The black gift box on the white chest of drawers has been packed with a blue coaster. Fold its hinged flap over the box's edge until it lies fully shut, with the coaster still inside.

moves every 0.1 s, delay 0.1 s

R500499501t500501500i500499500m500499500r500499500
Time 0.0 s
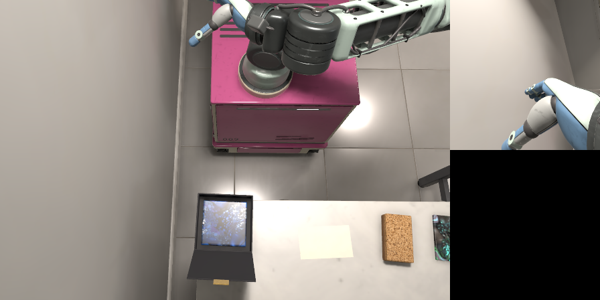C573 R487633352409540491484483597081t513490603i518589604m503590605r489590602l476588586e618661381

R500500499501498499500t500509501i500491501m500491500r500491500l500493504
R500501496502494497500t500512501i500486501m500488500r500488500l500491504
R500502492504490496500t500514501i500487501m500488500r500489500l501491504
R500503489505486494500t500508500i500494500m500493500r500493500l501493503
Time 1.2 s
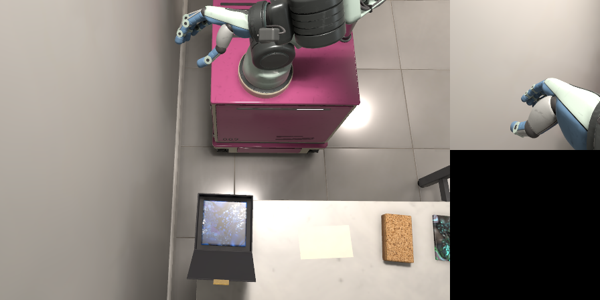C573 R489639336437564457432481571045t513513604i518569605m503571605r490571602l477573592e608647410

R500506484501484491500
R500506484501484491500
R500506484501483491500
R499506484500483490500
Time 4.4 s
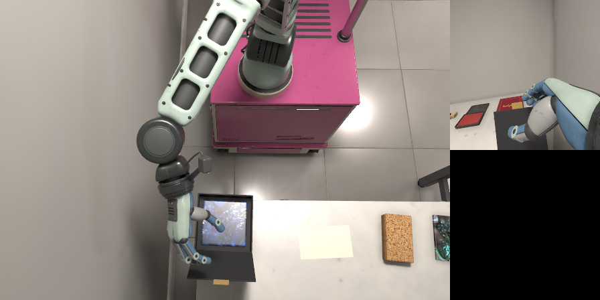C573 R497677257566564460459487410050t513508604i518571605m503570605r490571602l477573592e528626387

hold
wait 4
R501498502
hold
R501498502
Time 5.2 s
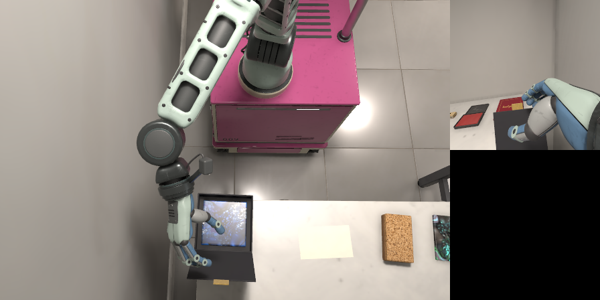C573 R497677257565564460459485410050t513508604i518571605m503570605r490571602l477573592e528626386

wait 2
R499498488499499501500
R498498475497497502500
R498504468496496502500
R499509467496496503500
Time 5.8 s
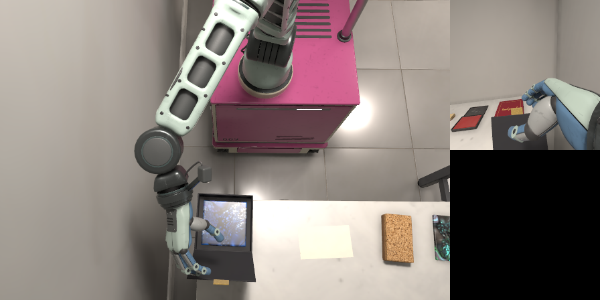C573 R497676252565564460461483409050t513508604i518571605m503570605r490571602l477573592e526627381

R500517475496496503500
R501524485496497502500
R502524495496498502500
R504522502497498502500
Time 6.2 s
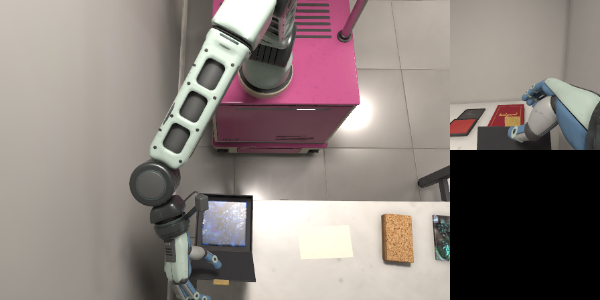C573 R496684240565565460467477408050t513508604i518571605m503570605r490571602l477573592e522631370

R504515507498498502500
R503508509497498502500t500501500r500498500l500498500
R503499512496498503500t500506500i500497500m500499500
R504493516494498504500t500502500i500498500m500498500
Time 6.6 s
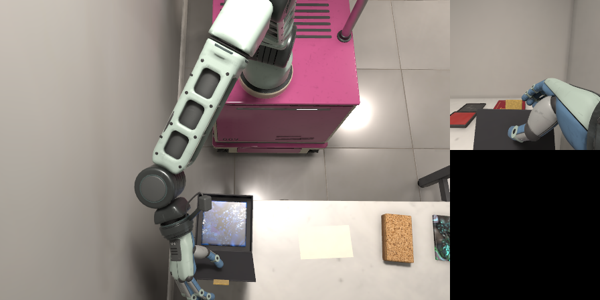C573 R497691242565565459471472409050t513508604i518571605m503570605r490570602l477572592e522632369

R505488522492498506500t500506500i500497500
R506488528491497508500t500501500i500498500m500497500r500498500l500498500
R506490532489497510500t500505500i500497500m500499500
R506494536489498511500t500502500i500497500m500497500r500497500l500497500
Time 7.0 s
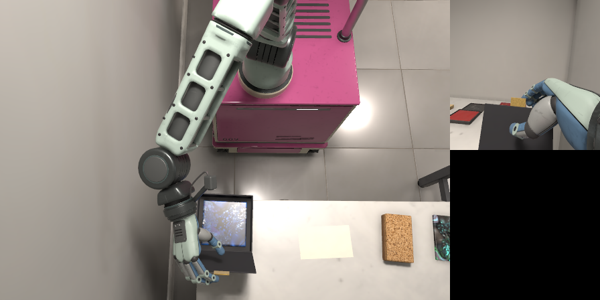C573 R499688250560565454477459412042t513513604i518568605m503568605r490569602l477570592e524629377

R507498538489499512500t500504500m500499500r500495500l500496500
R507502539490499512500t501516497i500491499m500495499
R506508538491499513500t500503500i500498500m500499500
R505513536491499513500t501511498i500493499m500495500r500497500l500497500
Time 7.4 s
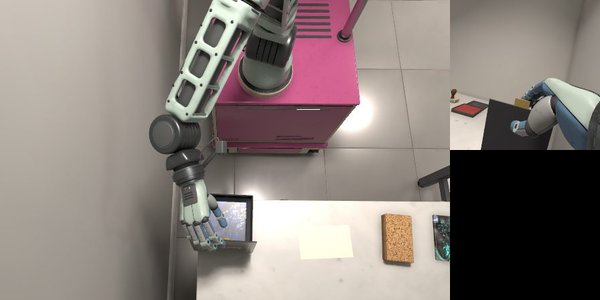C573 R501687266550566444487442420032t513520604i518563605m503565605r490564602l477566592e528625391

R506518534492499513500t499494501i500500501m500498500
R506522531493498514500t499500500i500498500m500499500r500496500l500496500
R506525527494498513500t500507498i500495499m500498499
R505528523495499512500t500499501i500497500m500496501r500497500l500496500
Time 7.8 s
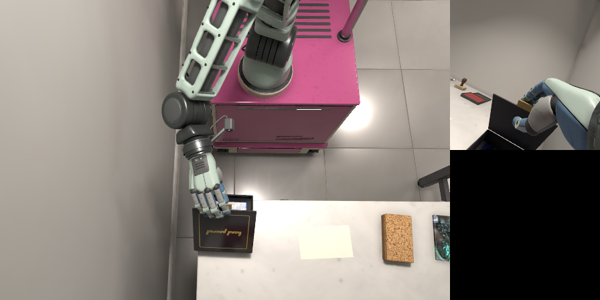C573 R503695280537568436501431428026t513523604i518560606m504562605r490561602l477562592e531624400

R504527519496499511500t500497501r500498500
R503525516497500509500m500496501
R502522511498500507500
R502520508499500506500
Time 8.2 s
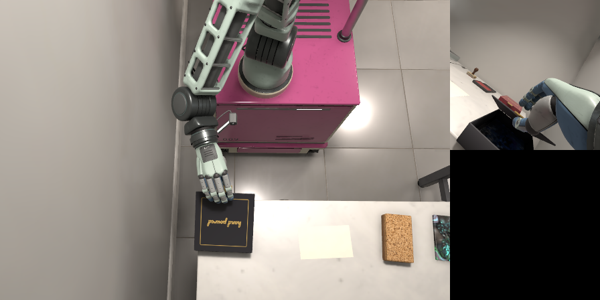C573 R504707289527568432513427432022t513523604i518557605m504558606r490557602l477559592e530624400

R502518506500500505500
R502514504500500503500
R501511502500500502500
R501508501
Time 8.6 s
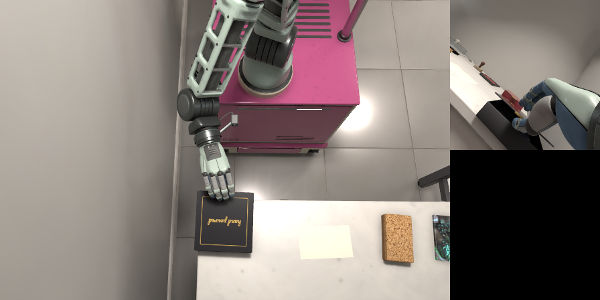C573 R504715291522569431518428433022t513522604i518557606m504556606r490557602l477559592e528624396

R501504501
R501501501
R500500501
hold
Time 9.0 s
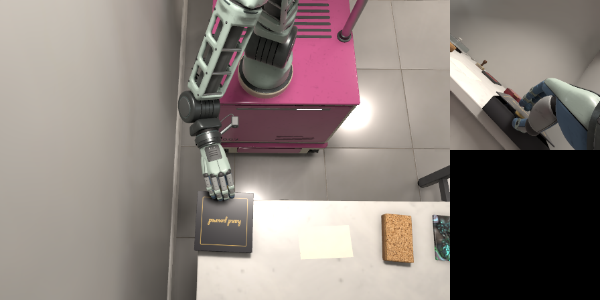C573 R504718291521569431519428433022t513522604i518557606m504556606r490557602l477559592e528625393

hold
hold
R501501501
R501502501
R500502501
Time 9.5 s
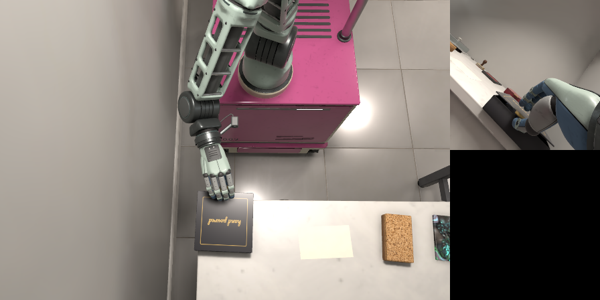C573 R504719291521570431519428433022t513522604i518557606m504556606r490557602l477559592e527625393

R500501501
hold
R501500501
hold
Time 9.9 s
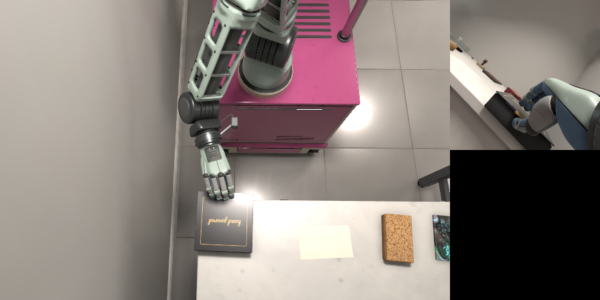C573 R504719291521570431519428433022t513522604i518557606m504556606r490557602l477559592e527625392

R501500500
hold
R500500501t500498500i500502500m500502500r500502500l500502500
R501500504
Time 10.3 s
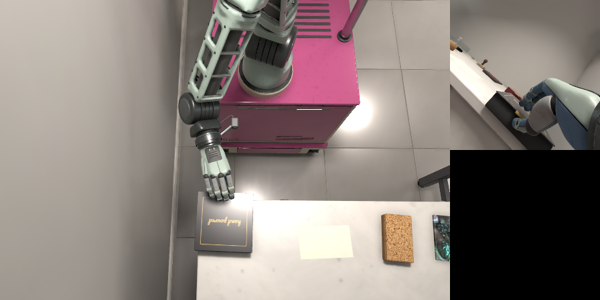C573 R504720291521570431519428433022t513522604i518557606m504556606r490557602l477559592e527625391

R501500507t500496500i500504500m500504500r500503500l500504500
R501498511i500504500m500504500r500503500l500504500
R501496514t500497500r500503500
R501489515t500496500i500504500m500504500r500505500l500504500
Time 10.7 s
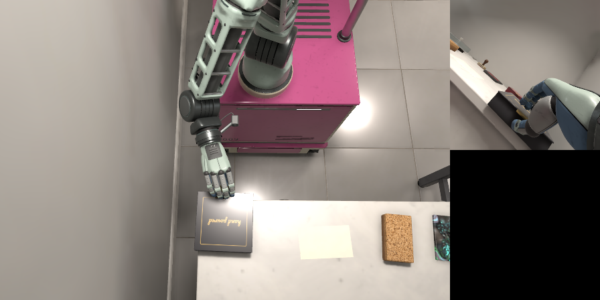C573 R504720294521570431519428433030t513518604i518560606m504560606r490560602l477562592e527625393

R501482515r500503500
R502472516t500489500i500510500m500511500r500510500l500510500
R502464518t500482500i500517500m500517500r500517500l500516497
R502457519t500478499i500523499m500521500r500521500l500519494
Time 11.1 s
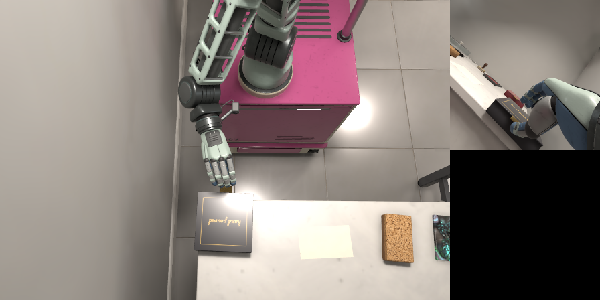C573 R505711301521570431519428433046t512510605i518569606m503569606r490569603l476572592e534623410

R501453518t500483498m500517499
R501455517r500508499
R501460516r500505499l500502499
R501470512
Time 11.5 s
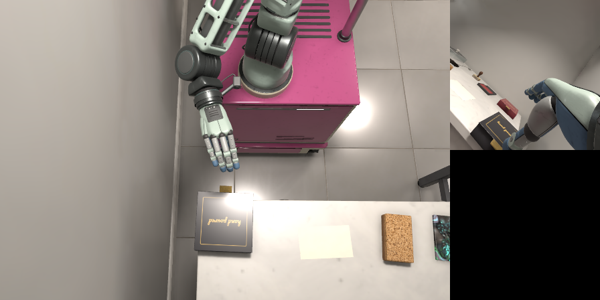C573 R505694308521570431519428433081t512491603i518588605m503588605r490587602l476587586e541624427

R501480508
R501489504
hold
hold
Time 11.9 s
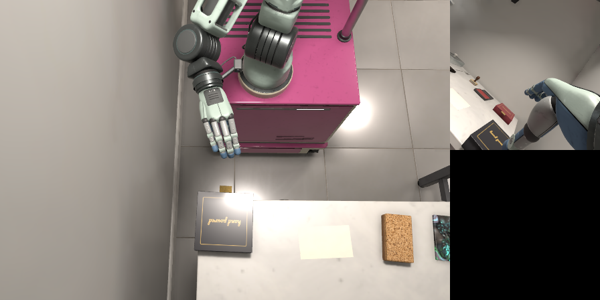C573 R505684311521570431519428433081t512490603i518588605m503589605r489590602l476588586e545626435

hold
hold
hold
R501500500
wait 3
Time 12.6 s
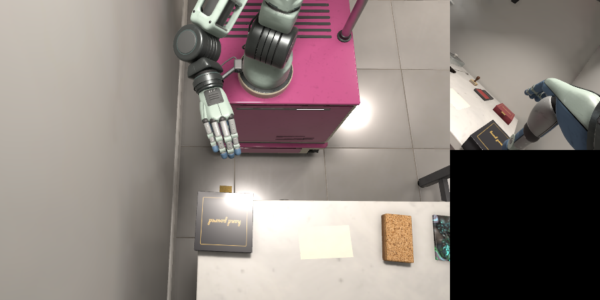C573 R505685311521570431519428433081t512490603i518588605m503589605r489590602l476588586e545626435

hold
hold
hold
hold
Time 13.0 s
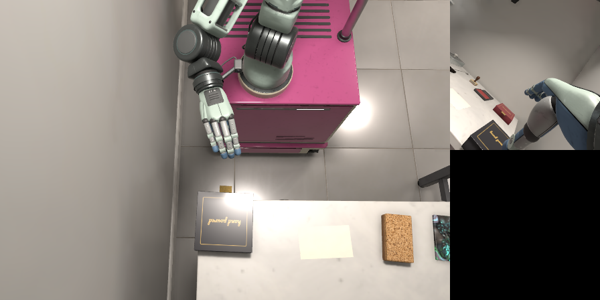C573 R505685311521570431519428433081t512490603i518588605m503589605r489590602l476588586e545626435

hold
hold
hold
hold
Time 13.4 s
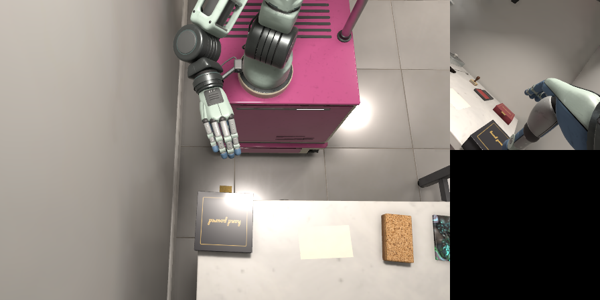C573 R505685311521570431519428433081t512490603i518588605m503589605r489590602l476588586e545626435

done
